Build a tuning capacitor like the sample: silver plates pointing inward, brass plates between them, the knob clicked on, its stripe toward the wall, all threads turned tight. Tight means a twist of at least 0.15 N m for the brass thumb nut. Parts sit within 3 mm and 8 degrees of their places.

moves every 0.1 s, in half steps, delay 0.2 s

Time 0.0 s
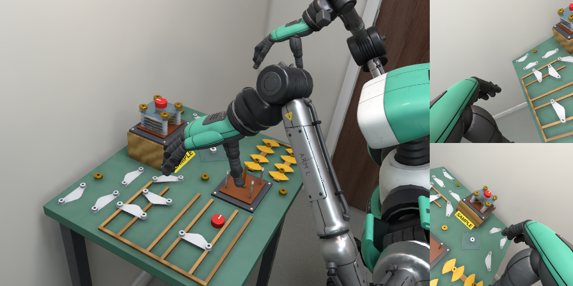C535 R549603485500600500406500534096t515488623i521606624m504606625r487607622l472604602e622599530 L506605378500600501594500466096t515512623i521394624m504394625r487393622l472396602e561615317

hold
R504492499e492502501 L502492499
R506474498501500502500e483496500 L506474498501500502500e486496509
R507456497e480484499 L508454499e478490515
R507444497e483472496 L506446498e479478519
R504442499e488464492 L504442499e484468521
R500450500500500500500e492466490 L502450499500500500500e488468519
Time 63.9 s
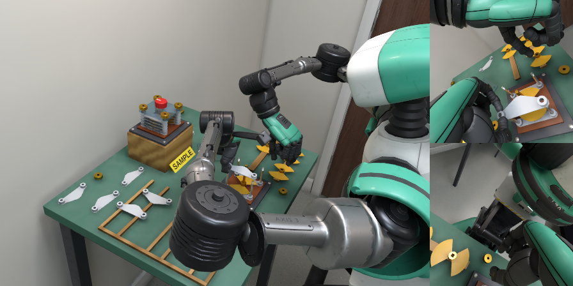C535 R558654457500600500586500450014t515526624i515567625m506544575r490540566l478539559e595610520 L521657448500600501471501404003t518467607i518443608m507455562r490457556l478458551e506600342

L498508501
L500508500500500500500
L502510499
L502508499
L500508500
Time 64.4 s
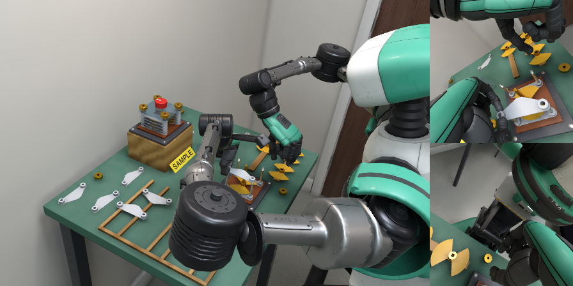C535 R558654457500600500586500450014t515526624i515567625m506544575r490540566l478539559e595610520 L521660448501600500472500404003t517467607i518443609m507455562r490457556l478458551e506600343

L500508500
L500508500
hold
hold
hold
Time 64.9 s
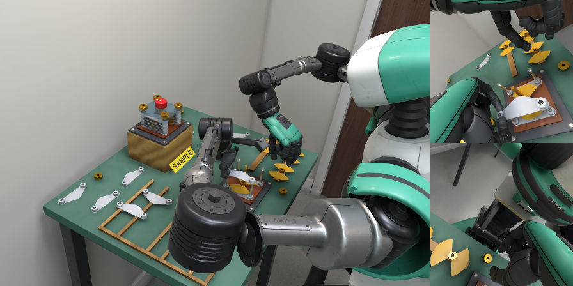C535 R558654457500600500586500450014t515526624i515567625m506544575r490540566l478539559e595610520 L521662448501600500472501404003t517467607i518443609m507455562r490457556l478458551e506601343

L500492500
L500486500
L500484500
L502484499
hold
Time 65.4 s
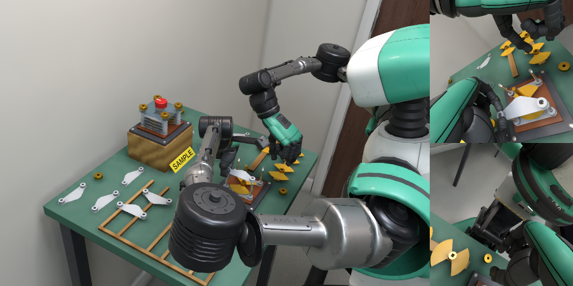C535 R558654457500600500586500450014t515526624i515567625m506544575r490540566l478539559e595610520 L521660448501600500472500404003t517467607i518443609m507455562r490457556l478458551e506601343

hold
hold
L500500500501498502500
L500500500501496504500
L502500499502494506500
L502500499502494506500e504482494
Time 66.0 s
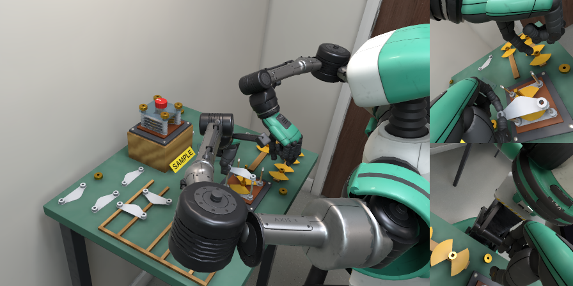C535 R558654457500600500586500450014t515526624i515567625m506544575r490540566l478539559e595610520 L521659448500600501473501404003t517467607i518443609m507455562r490457556l478458551e506600342

L501500497501494504500
L500500500
L500504500
L500506500
L500506500
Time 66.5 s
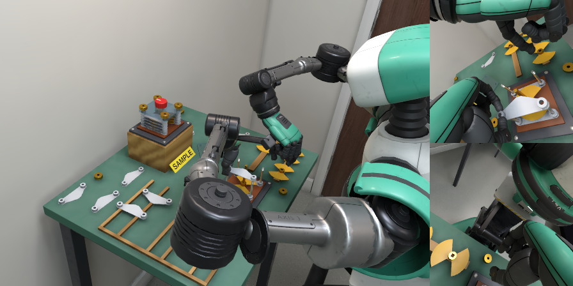C535 R558654457500600500586500450014t515526624i515567625m506544575r490540566l478539559e595610520 L521659448497600502477501403003t517467607i518443609m507455562r490457556l478458551e507598342

L502506499
L502506499501500502500
L502508499
L500506500
hold
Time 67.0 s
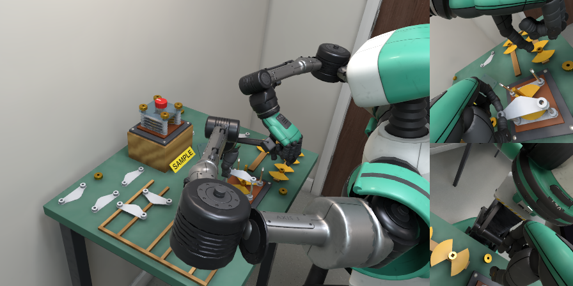C535 R558654457500600500586500450014t515526624i515567625m506544575r490540566l478539559e595610520 L521661448496600502477501403003t517467607i518443609m507455562r490457556l478458551e507598342

hold
hold
L500508500499500498500
L500518500
L500528500499500498500
L500534500499500498500
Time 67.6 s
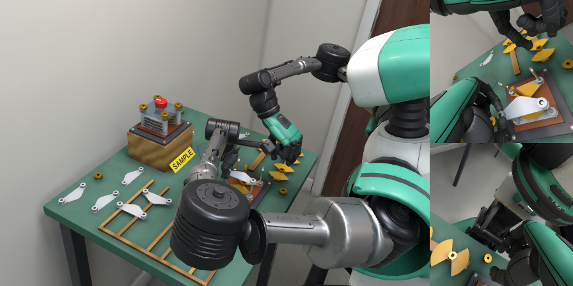C535 R558654457500600500586500450014t515526624i515567625m506544575r490540566l478539559e595610520 L521663448497600502477501403003t517467607i518443609m507455562r490457556l478458551e506599342

L500536500499500498500
L500530500499500498500
L501524497t501497498i501506497
L501516497t501499499i501504498m500500501
Lt500499500i500501500
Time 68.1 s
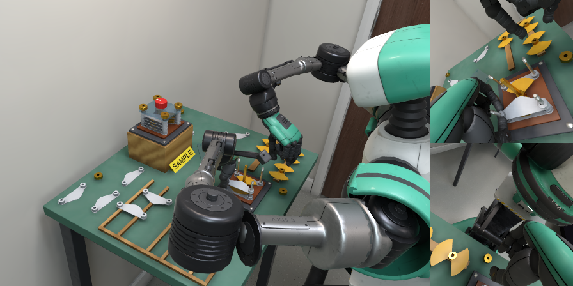C535 R558654457500600500586500450014t515526624i515567625m506544575r490540566l478539559e595610520 L521671448498600501477501403003t517467607i518443609m507455562r490457556l478458551e505603344

Lt499500500i500499500m500500499
Lt500502500i500499500m500500499
Lt500503500i500498500
Lt500503500i500498499
Lt500505500i499493499m500500502r500501501l500501501
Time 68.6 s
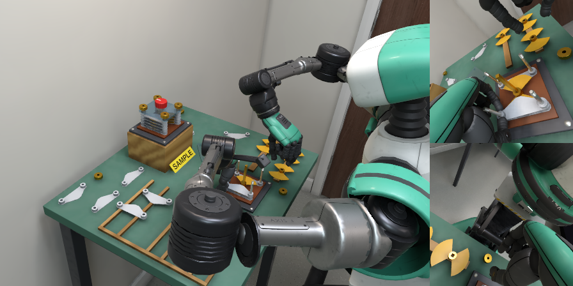C535 R558654457500600500586500450014t515526624i515567625m506544575r490540566l478539559e595610520 L521672448499600501477500403005t517468607i518441609m506455562r490457556l478458551e505604344

Li499493499m500501505r500501502l500500503
Lt500502500m500502510r500502506l500501504
Lm500501508r500501504l501503504
Lm500500511r500501507l501502505
Lr500501505l500500503
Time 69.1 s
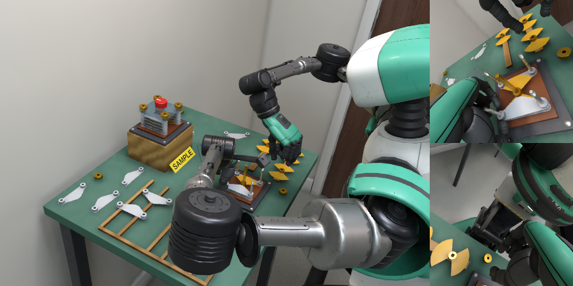C535 R558654457500600500586500450014t515526624i515567625m506544575r490540566l478539559e595610520 L521672448499600501477501403013t517473607i517433608m506457569r490459560l478459554e505603344

Lm499499508r500501503l500500503
L500500500r500500502
hold
R503498501 L500498500t500501500i500499500m500499499r500500501l501500501
R505494507 L500486500m501500495
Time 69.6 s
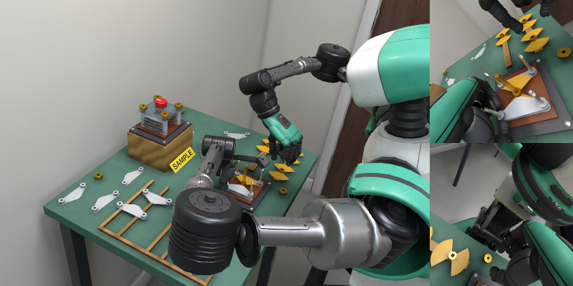C535 R558654457500600500586500450014t515526624i515567625m506544575r490540566l478539559e595610520 L521672448498600501477501403014t517473607i517433608m506456580r490460566l478461559e505604344

R508490516 L496472500
R518490532 L475466497500504500500m500501498
R526492546 L448468494500508500500m500501499
R526500548 L421476489499512498500e501508491
R522506543 L403482485499514498500m500500499
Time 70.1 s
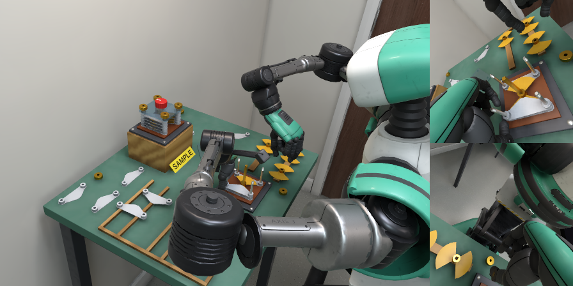C535 R561652461500600500586500450014t515526624i515567625m506544575r490540566l478539559e601610523 L517667447498600501475501403015t517474607i517432608m506456576r490460566l479461560e506603342

R516510530 L391488483499514498500
R509508518 L389492484500514500500
L391498483498514501500
L393502483498512501500e491514533
R500500500e500492500 L404506485498510501500e491510540
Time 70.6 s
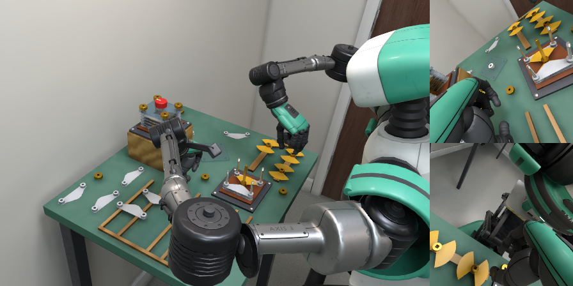C535 R565654470500600500586500450014t515526624i515567625m506544575r490540566l478539559e608612526 L488663443500600501462501407015t517474607i517432608m506456575r490460566l479461560e505609343

L417508489500508500500e493512539
L441506492500506500500
R502500499 L466508494
L484502497499502503500
hold
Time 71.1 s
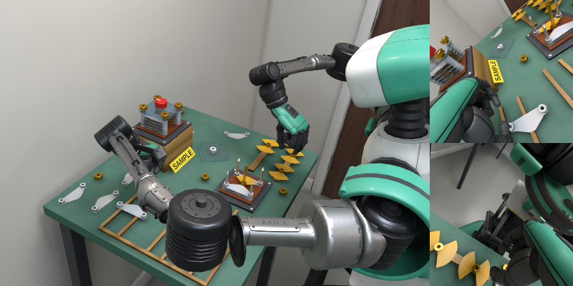C535 R565654470500600500586500450014t515526624i515567625m506544575r490540566l478539559e608611526 L470665440501600500456501410015t517474607i517432608m506456575r490460566l479461560e503612352

hold
hold
L500506500
L499514498
L499522498
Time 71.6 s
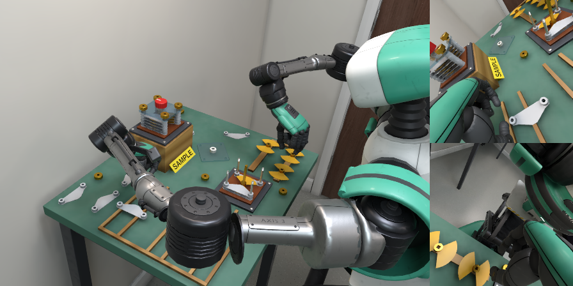C535 R565654470500600500586500450014t515526624i515567625m506544575r490540566l478539559e608611526 L469665440500600500456500410015t517474607i517432608m506456575r490460566l479461560e503612352

L500528500
L500528500
L500524500
L500522500
L500520500
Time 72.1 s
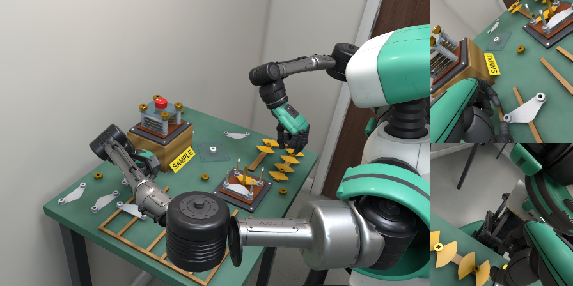C535 R565654470500600500586500450014t515526624i515567625m506544575r490540566l478539559e608611526 L468672440500600500456500410015t517474607i517432608m506456575r490460566l479461560e503615353

L500516500
L500512500
hold
hold
Lt500497500i500503500
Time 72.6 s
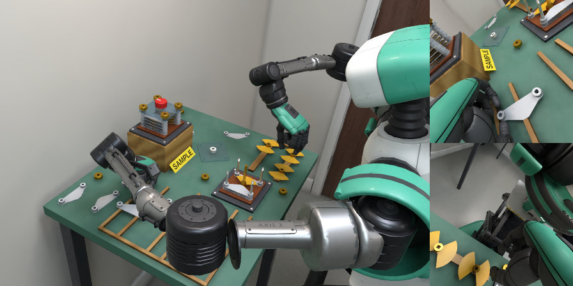C535 R565654470500600500586500450014t515526624i515567625m506544575r490540566l478539559e608611526 L468676440500600500456500410015t517474607i517432608m506456575r490460566l479461560e503617353

Lt500495500i500505500
Li500505500
Li501505500
Li501505500
Lt500499500i501505500
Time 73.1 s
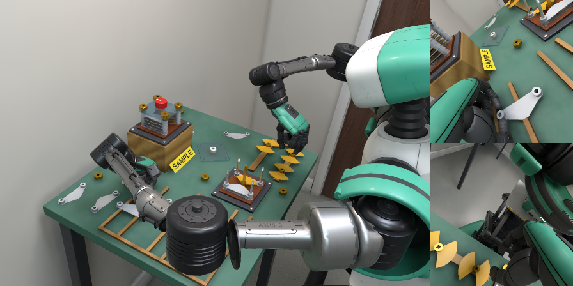C535 R565654470500600500586500450014t515526624i515567625m506544575r490540566l478539559e608611526 L468676440500600500456500410008t517469607i518437608m506457574r490460566l479461560e503617353

Lt500498500i500505500
Lt500497500i500505500
Lt500500499i500501499
Lt501499498i501503498m500500499r500500499l500500499
Lt501497497i501504497m500500497r500500497l500500497
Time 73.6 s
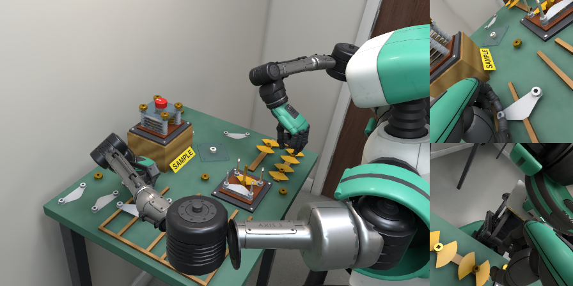C535 R565654470500600500586500450014t515526624i515567625m506544575r490540566l478539559e608611526 L468676440500600500456500410004t517468607i518442609m506457574r490460566l479461560e503617353

L502492499l501500497
L502482499t500496499i501505498m500500497r500500497
L500472500t499498499i500504498m500500497r500500497l501499498e501482497
L500470500t499499500m500500497l500500498
L500472500m500500497r500499498l500499498
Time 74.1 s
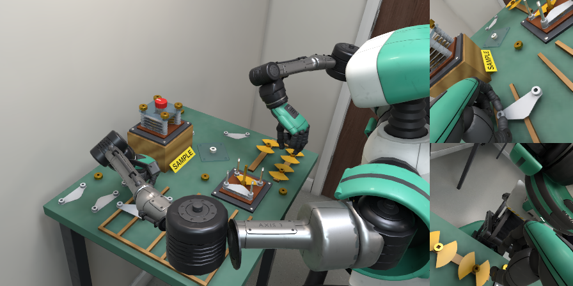C535 R565654470500600500586500450014t515526624i515567625m506544575r490540566l478539559e608611526 L468673440500600500456500410003t518467606i519442608m506456570r490460562l479461556e503615353

L502480499t500499499
hold
L500496500
hold
hold
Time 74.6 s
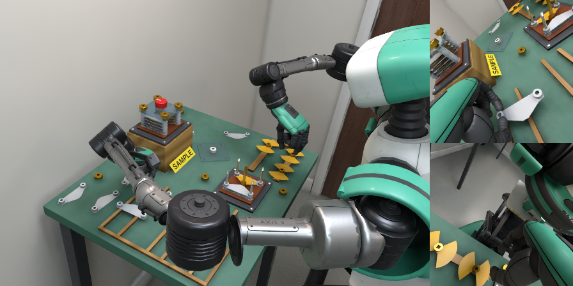C535 R565654470500600500586500450014t515526624i515567625m506544575r490540566l478539559e608611526 L468669439500600500456500410003t518467606i518442608m506456568r490459561l479460554e503613353

L508490504
L519478506
L537458512502500499500
L552446519501500497500
L565440525e503470490
L574442528501502497500e504468492
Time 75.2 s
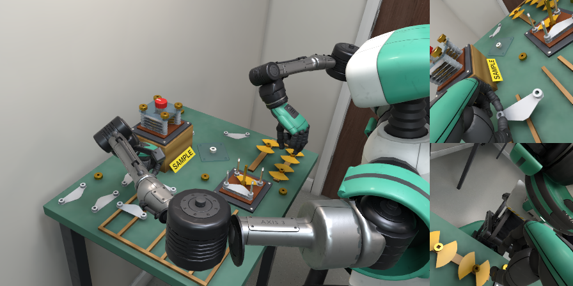C535 R565654470500600500586500450014t515526624i515567625m506544575r490540566l478539559e608611526 L474663442500600501456501410003t518467606i518442608m506456568r490459561l479460554e503610350

L581446529500502496500e505468496
L584452530
L589462533501500497500
L592472534503502497500
L592484534502502495500e502484510
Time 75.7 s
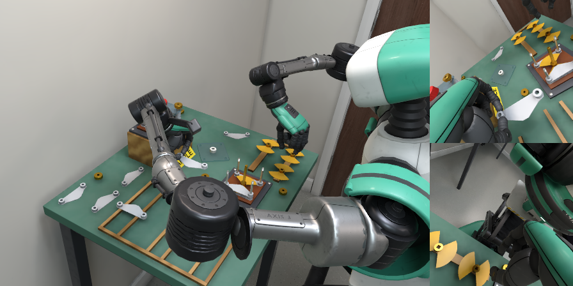C535 R565654470500600500586500450014t515526624i515567625m506544575r490540566l478539559e608611526 L494649449502600501455502411003t518467606i518442608m506456568r490459561l479460554e504603350

L592498534e501486519
L591516532500500496500e500492522
L587530532e499496526
L571540525501502497500e498502524
L554540518e498504518
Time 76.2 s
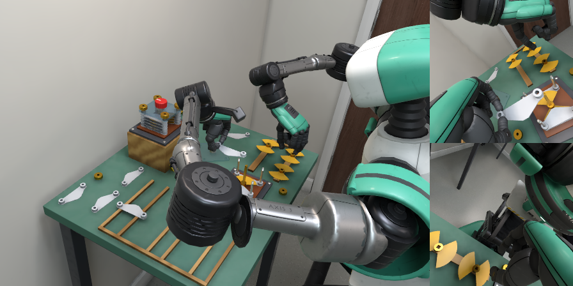C535 R565654470500600500586500450014t515526624i515567625m506544575r490540566l478539559e608611526 L519649458505600502454504411003t518467606i518442608m506456567r490459561l479460554e504600355

L534534511i501504498
L517524506
L508510504502500499500
Lm500500501
hold
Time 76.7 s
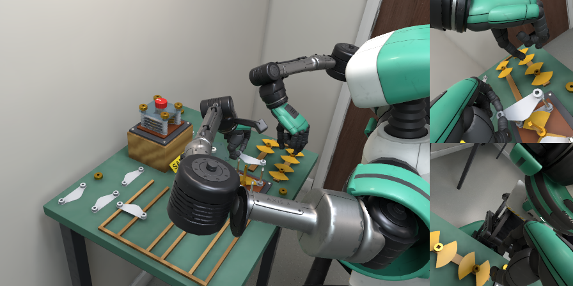C535 R565654470500600500586500450014t515526624i515567625m506544575r490540566l478539559e608611526 L529657462506600502454505412003t518467606i519442608m506456567r490459561l479460554e504601359

hold
L499500498
L502504499500498500500
L502508499503496501500
L500508500
L500508500
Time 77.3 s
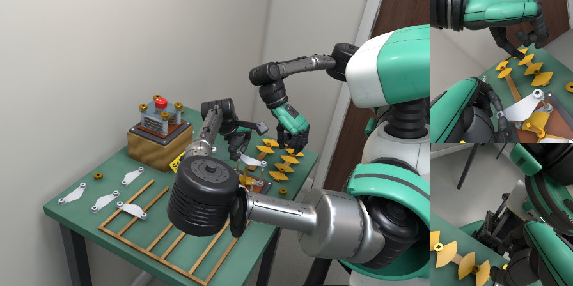C535 R565654470500600500586500450014t515526624i515567625m506544575r490540566l478539559e608611526 L529658462506600503455505411003t518467606i519442608m506456568r490459561l479460554e504601358

L502508499
L502508499
L500508500
L500508500
hold
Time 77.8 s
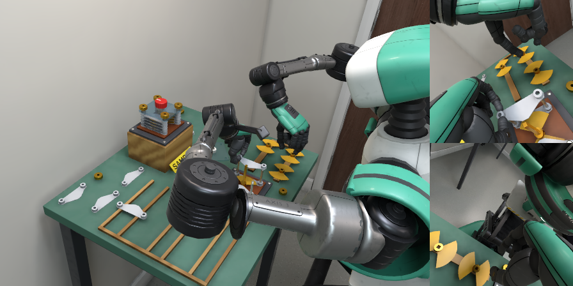C535 R565654470500600500586500450014t515526624i515567625m506544575r490540566l478539559e608611526 L529660462506600504455506411003t518467606i519442608m506456568r490459561l479460554e504602358

hold
hold
L500508500
L500518500
L500530500
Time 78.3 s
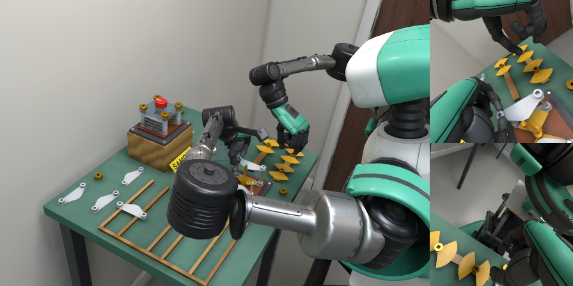C535 R565654470500600500586500450014t515526624i515567625m506544575r490540566l478539559e608611526 L529662462506600504455506411003t518467606i519442608m506456568r490459561l479460554e504603358

L500534500e499510509
L500534500e499510509
L502530499e500508504
L502524499
L500514500i500503498
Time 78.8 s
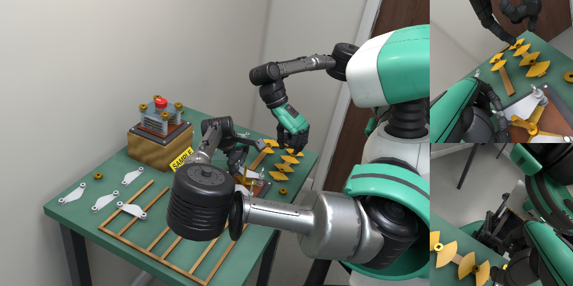C535 R565654470500600500586500450014t515526624i515567625m506544575r490540566l478539559e608611526 L529670463506600504455506411003t518467606i519442608m506456568r490459561l479460554e503606360

Lt499500500i500501500
L500502500t500501500i500499500
Lt500502500
Lt500502500i500498500
Lt500503500i500497500
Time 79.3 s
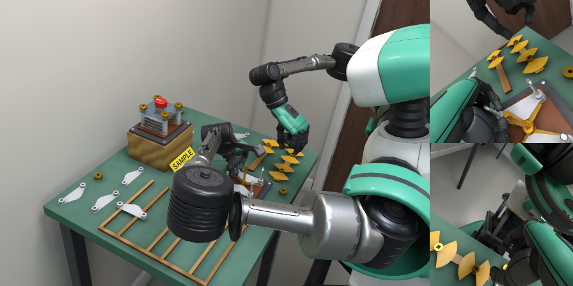C535 R565654470500600500586500450014t515526624i515567625m506544575r490540566l478539559e608611526 L529673463506600504455506411004t517468606i518441609m506456568r490459561l479460554e503606360

Lt500505500i499493500m500500501r500500501l500500501
Lt500504500i499493499m500500503r500500502l500500502
Lt500502500m500500504
Lm500500504r500500502l500500502
Lm500500503r500500502
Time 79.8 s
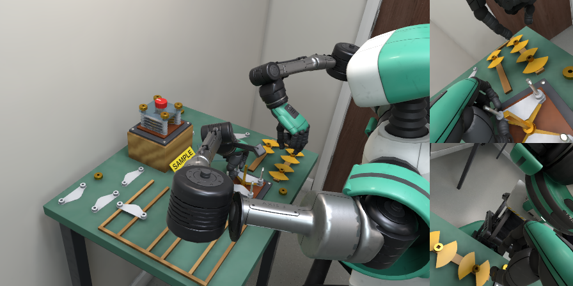C535 R565654470500600500586500450014t515526624i515567625m506544575r490540566l478539559e608611526 L529672463506600504455506411013t517473606i518433608m506457571r490459562l478460556e503606360

Lr500500502l500500502
Li500501500r500500502
hold
Lr500501501l500501501
R500500500t500499500i500501500 L500498500
R500508504 L500488500r500500501
R496518508500498500500 L499474498l501501501
R495532510500496500500 L499456496
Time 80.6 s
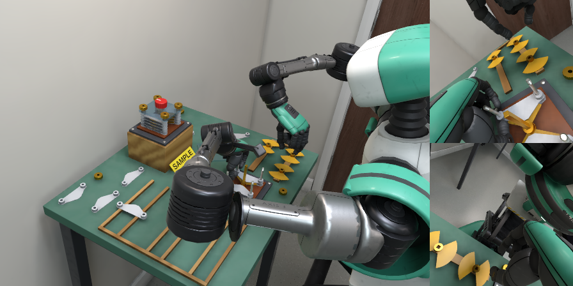C535 R565655470500600500586500450015t515526624i515567625m506544575r490540566l478539559e608611526 L529672463506600504455506411013t517473606i517434608m506457574r490460566l478461559e503606360

R495542508 L495444491498500501500
R496538506500498500500 L479440474
R499524503 L463442454499500503500e506480448
R500510500 L453452437499500503500e510482434
L447464428497500503500
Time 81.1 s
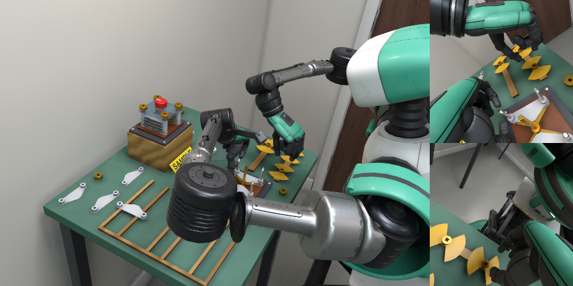C535 R564663472500600500588500452015t515525624i515568625m506544575r490540566l478539559e608615526 L525658457505600503455505411013t517473606i517434608m506457574r490460566l479461560e504602352

L441474424497500503500
L441480422497500503500
L441488422497502503500
L441494424497502503500e519510444
L449500434496500501500e518506452
